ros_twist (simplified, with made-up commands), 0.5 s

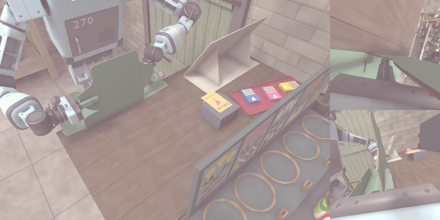R 435 -189 146, 0 100 0, 100 0 -2, 2. L 411 1 39, 25 -72 -65, 0 -67 75, 0. Base. Camera 1097 -353 736, -54 42 -73, 61 79 0

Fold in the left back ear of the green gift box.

right_twist: {linear: {x: 0.000, y: 0.000, z: 0.000}, angular: {x: 0.00, y: 0.00, z: 0.00}}
right_gripper: {position: 0.000}
left_twist: {linear: {x: -0.073, y: 0.126, z: 0.014}, angular: {x: 0.03, y: -0.01, z: 0.00}}
left_gripper: {position: 0.005}
cmd_vel: {linear: {x: 0.000, y: 0.000}, angular: {z: 0.000}}
